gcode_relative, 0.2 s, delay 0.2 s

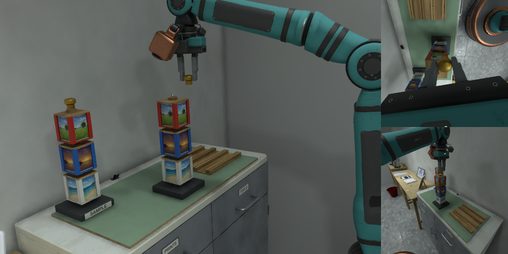R 606 -105 375, 0 -1 -100, -99 12 0, 31. Camera 311 1012 520, 25 -93 -26, -97 -24 -6

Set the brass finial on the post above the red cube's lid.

G91 G1 X11.3 Y12.4 Z-0.5 A-0.3 B-0.1 C15.8 S0.0
